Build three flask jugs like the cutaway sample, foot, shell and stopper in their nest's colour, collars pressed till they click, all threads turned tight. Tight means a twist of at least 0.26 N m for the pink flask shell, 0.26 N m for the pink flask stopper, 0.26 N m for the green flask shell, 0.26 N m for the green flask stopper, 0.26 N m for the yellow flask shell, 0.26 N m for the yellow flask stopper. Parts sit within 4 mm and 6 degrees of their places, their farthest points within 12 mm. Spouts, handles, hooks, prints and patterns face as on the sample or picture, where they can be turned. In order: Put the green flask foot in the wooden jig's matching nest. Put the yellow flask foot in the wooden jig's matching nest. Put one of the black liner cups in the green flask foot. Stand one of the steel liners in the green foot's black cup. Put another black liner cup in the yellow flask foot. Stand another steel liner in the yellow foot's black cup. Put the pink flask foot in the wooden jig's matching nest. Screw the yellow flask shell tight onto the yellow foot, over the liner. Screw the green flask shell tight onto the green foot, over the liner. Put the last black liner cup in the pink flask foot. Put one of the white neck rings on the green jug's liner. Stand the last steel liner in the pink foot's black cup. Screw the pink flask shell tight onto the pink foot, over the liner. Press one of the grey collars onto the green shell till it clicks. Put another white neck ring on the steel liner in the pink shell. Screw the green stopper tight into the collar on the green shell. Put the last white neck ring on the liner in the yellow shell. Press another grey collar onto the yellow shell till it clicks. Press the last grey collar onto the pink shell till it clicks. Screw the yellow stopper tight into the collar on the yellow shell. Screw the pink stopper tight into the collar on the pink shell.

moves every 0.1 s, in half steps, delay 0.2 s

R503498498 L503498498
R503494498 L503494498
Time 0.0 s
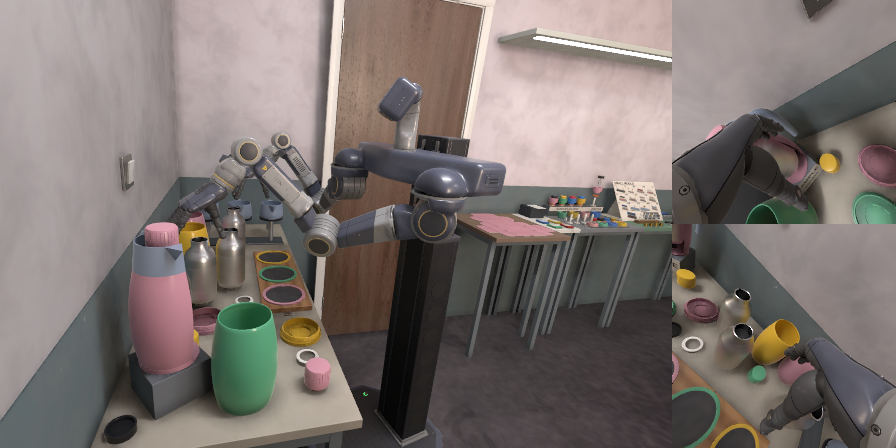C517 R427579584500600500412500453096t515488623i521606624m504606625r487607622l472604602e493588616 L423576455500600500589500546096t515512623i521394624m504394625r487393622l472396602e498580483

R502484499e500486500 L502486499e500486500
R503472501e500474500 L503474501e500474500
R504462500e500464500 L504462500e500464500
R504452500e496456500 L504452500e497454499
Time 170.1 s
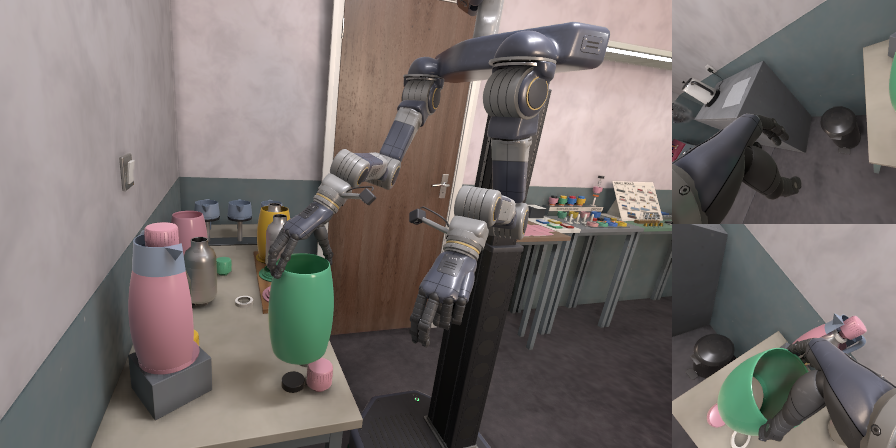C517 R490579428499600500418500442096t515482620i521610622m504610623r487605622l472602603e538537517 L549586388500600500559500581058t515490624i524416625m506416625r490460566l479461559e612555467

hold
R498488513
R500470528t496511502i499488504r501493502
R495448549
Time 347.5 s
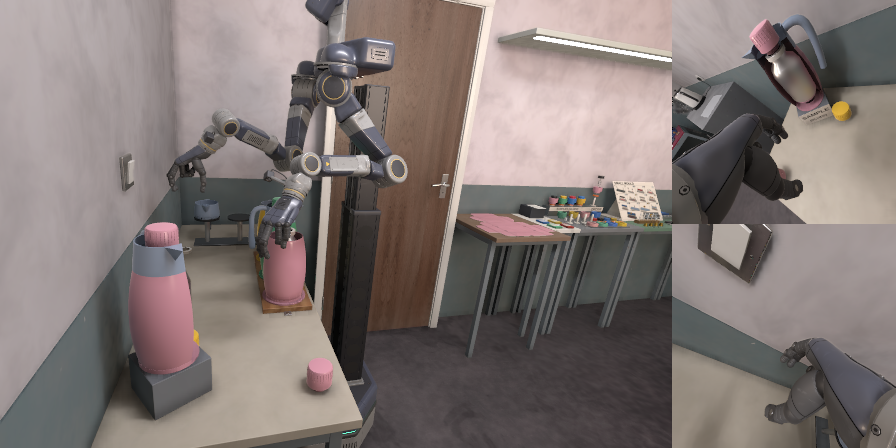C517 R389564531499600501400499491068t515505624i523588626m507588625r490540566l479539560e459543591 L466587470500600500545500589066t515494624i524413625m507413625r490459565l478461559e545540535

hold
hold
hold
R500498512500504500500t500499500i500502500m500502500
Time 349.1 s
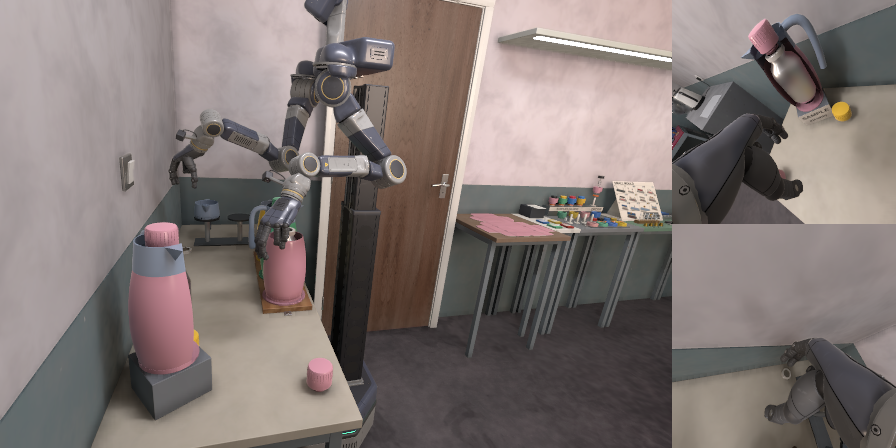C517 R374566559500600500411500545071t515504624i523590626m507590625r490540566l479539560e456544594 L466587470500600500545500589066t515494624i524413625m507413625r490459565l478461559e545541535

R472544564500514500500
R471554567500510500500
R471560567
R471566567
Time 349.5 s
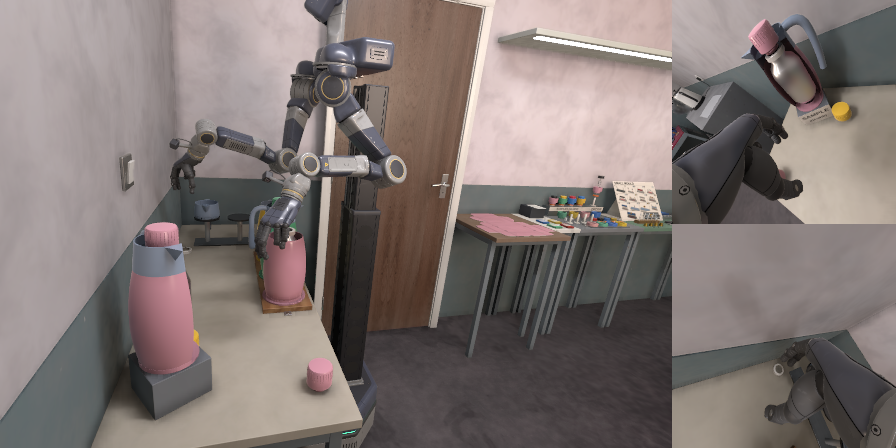C517 R368575573500600500417500555071t515504624i523590626m507590625r490540566l479539560e454546598 L466587470500600500545500589066t515494624i524413625m507413625r490459565l478461559e545541535

R471570567e503512526
R469570568
R469570568
R472570569
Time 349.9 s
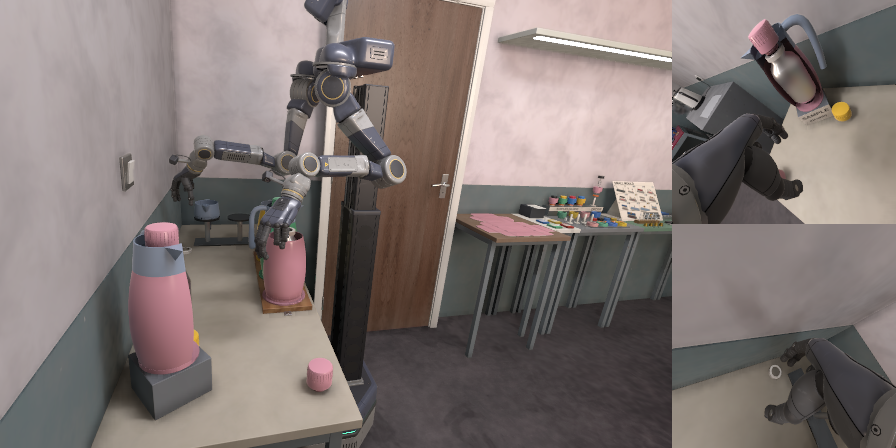C517 R361590588501600501417500556071t515504624i523590626m507590625r490540566l479539560e454550605 L466587470500600500545500589066t515494624i524413625m507413625r490459565l478461559e545540535

R471570567498502501500
R471572567
R471570567
R471570567
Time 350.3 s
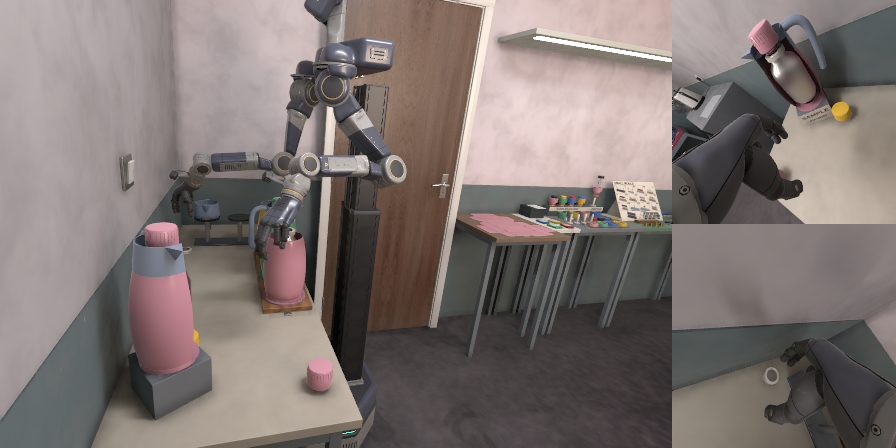C517 R354607602501600500417501556071t515504624i523590626m507590625r490540566l479539560e452551610 L466587470500600500545500589066t515494624i524413625m507413625r490459565l478461559e545540535

R470570565
R471566562
R472560557
R481544543
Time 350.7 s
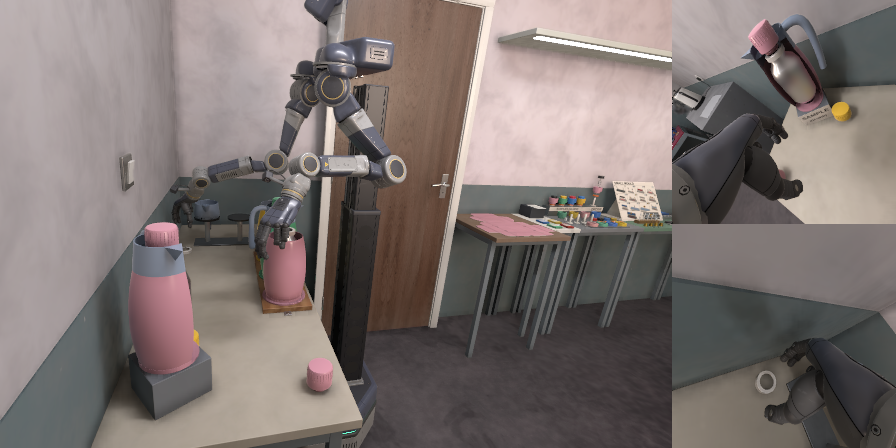C517 R348623617501600500418501557071t515504624i523590626m507590625r490540566l479539560e446550613 L466587470500600500545500589066t515494624i524413625m507413625r490459565l478461559e545540535

R490524526
R495510512
R500502504
hold
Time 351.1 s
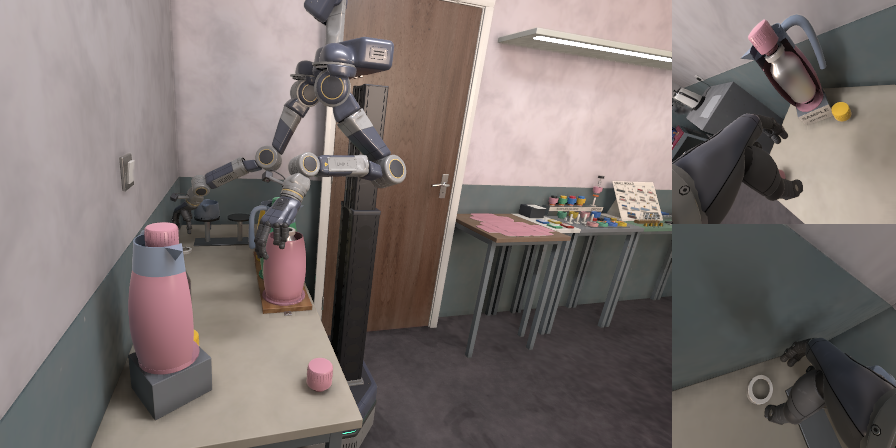C517 R344631625501600500418501557071t515504624i523590626m507590625r490540566l479539560e438548616 L466587470500600500545500589066t515494624i524413625m507413625r490459565l478461559e545540535

hold
hold
R501500502 L501500502
R501508502e501510497 L501508502e497512499
R501524502e501526497 L501524502e497528499
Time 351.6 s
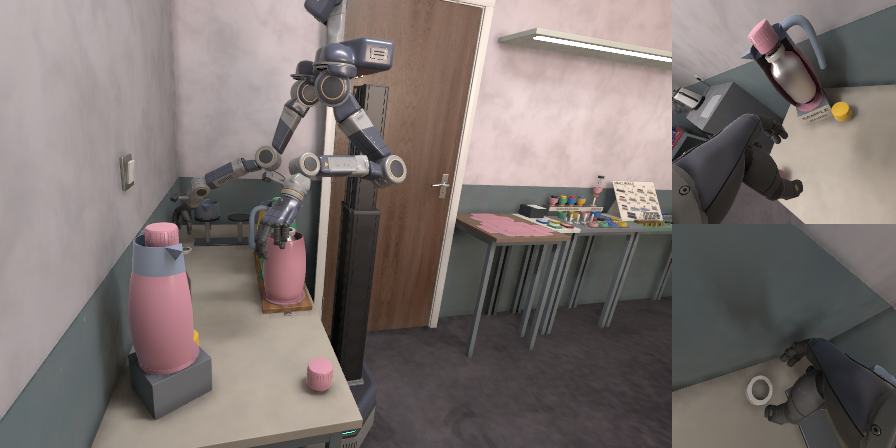C517 R343632625500600500418500557071t515504624i523590626m507590625r490540566l479539560e437547616 L466587470500600500545500589066t515494624i524413625m507413625r490459565l478461559e545540535

R503538501e499538498 L503540501e499540498
R500548500e496540500 L503548501e500542500
R500552500e492540502 L503552501e498544501
R501546502e497540502 L501548502e498544501
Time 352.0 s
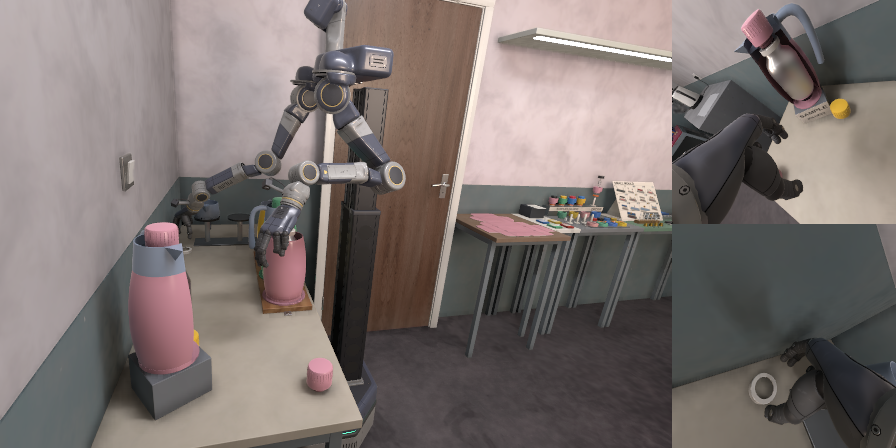C517 R344638625500600500418500557071t515504624i523590626m507590625r490540566l479539560e437552616 L466594470500600500545500589066t515494624i524413625m507413625r490459565l478461559e545546535

R501536502e502542499 L501538502e497542499
R503526501e510544497 L503524501e499542498
L503510501
hold
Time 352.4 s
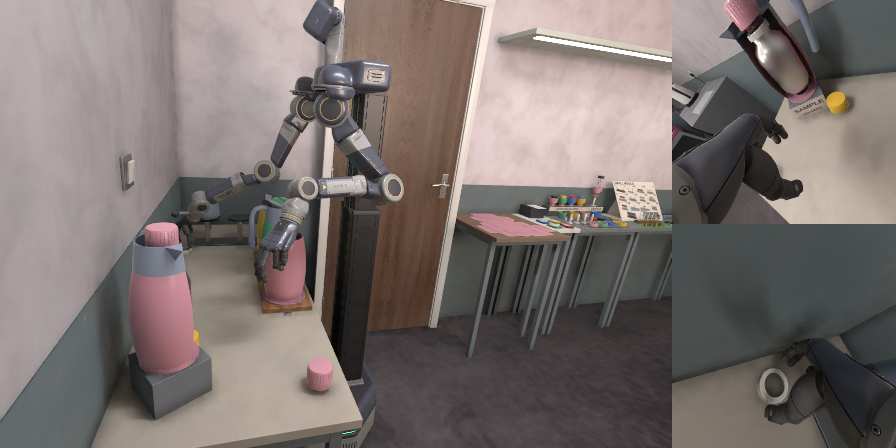C517 R343648625500600500418500557071t515504624i523590626m507590625r490540566l479539560e436562616 L466604470500600500545500589066t515494624i524413625m507413625r490459565l478461559e545555535

hold
L501500502
hold
R501500502
R503506505
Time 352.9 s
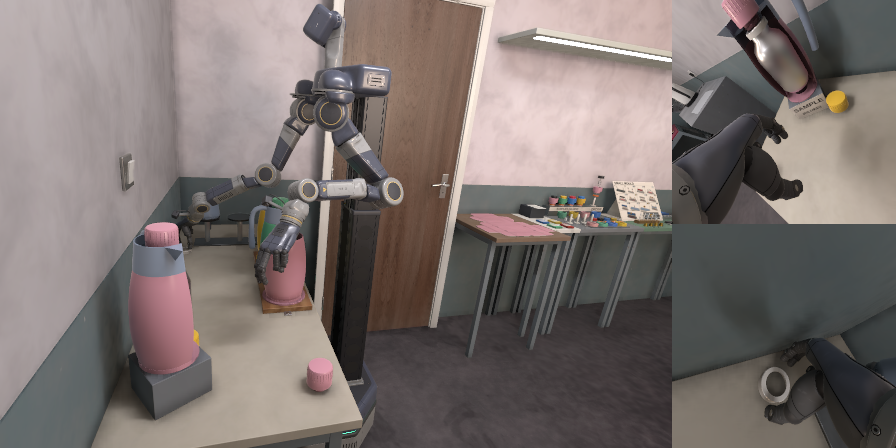C517 R344649625500600500418500557071t515504624i523590626m507590625r490540566l479539560e437565616 L466604470500600500545500589066t515494624i524413625m507413625r490459565l478461559e545558535

R503514510
R503522510
R503524505
R501520502
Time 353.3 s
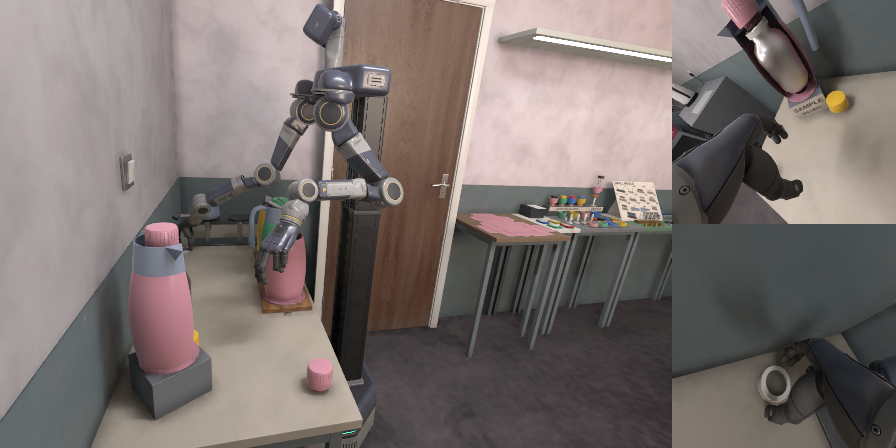C517 R344651627500600500418500557071t515504624i523590626m507590625r490540566l479539560e436565617 L466604470500600500545500589066t515494624i524413625m507413625r490459565l478461559e545558535

R501512502
R503506501
hold
R503500501
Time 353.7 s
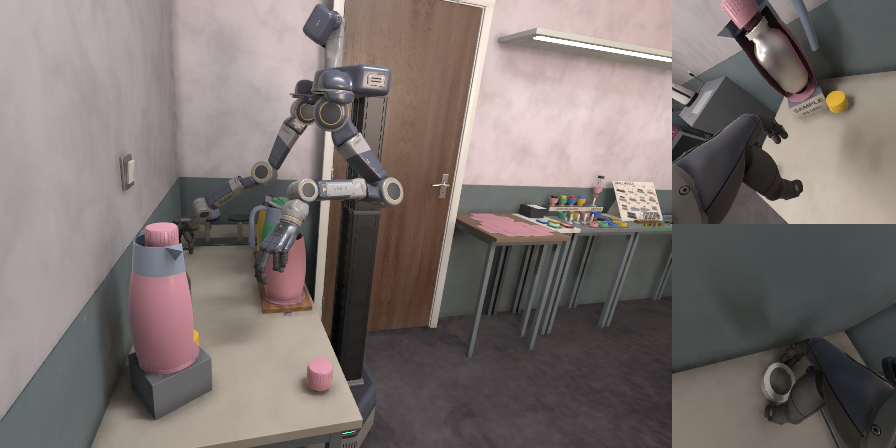C517 R344655627500600500418500557070t515504624i523590626m507590625r490540566l479539560e433563619 L466604470500600500545500589066t515494624i524413625m507413625r490459565l478461559e545558535

Rt500505500i500496500m500495500
Rt500512500i500489500m500488500
Rt500506500i500494500m500492500
Rt500504500i500499500m500498500r500500499l500500499
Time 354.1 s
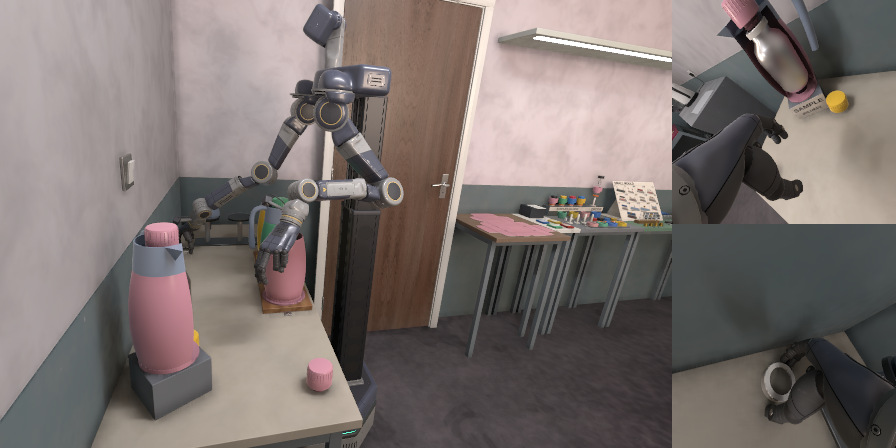C517 R344655627500600500418500557066t515507624i523587626m506588625r490540566l479539560e433563619 L466604470500600500545500589066t515494624i524413625m507413625r490459565l478461559e545558535

Rt500508500i500498500m500498500r500500497l501500498
Rt500512499i500496500m500497499l501500497
Rt500510499m500496499r500500497
Rt501511499i499493499m500493499r500500497l501500497
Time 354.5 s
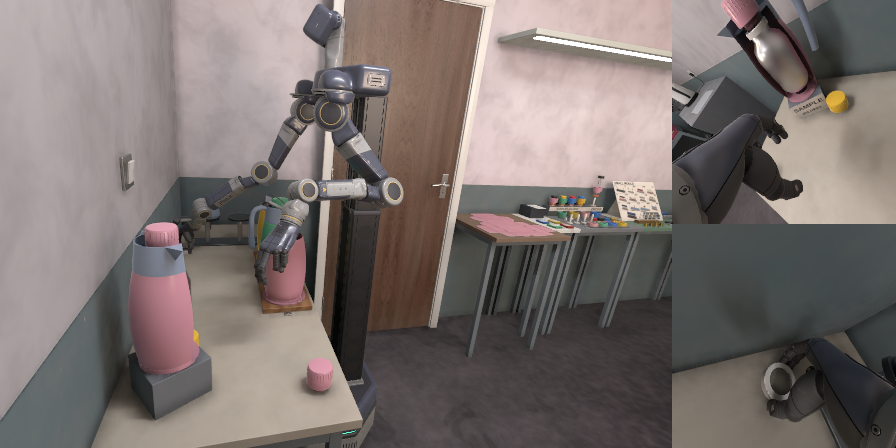C517 R344655627500600500418500557055t515513625i524583626m506583625r490540564l479539558e433563619 L466604470500600500545500589066t515494624i524413625m507413625r490459565l478461559e545558535

Ri499492499m500492499r500500497
Rr500500497l501501498
Rr500500497l500500498
R503498501
R502490499i500494500m500494499r500501497l500500498
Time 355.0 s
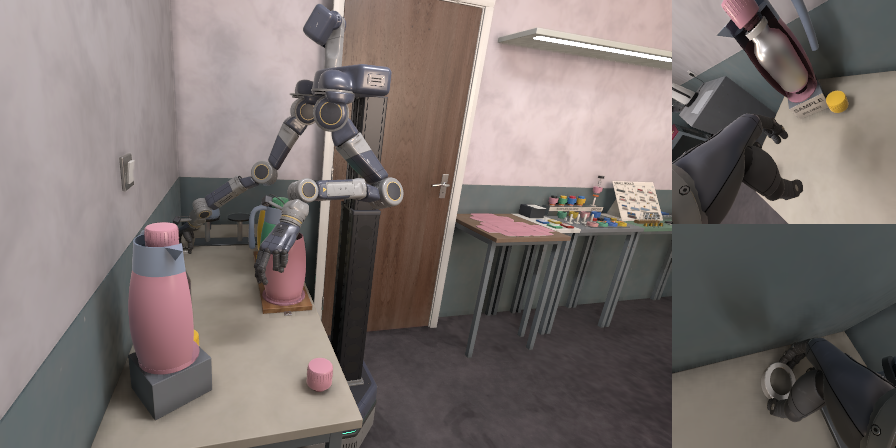C517 R344655627500600500418500557054t515513625i523582625m506582625r490540560l480539555e433563619 L466604470500600500545500589066t515494624i524413625m507413625r490459565l478461559e545558535

R502476499
R503456501
R510444497r499501499l500501499
R523436485
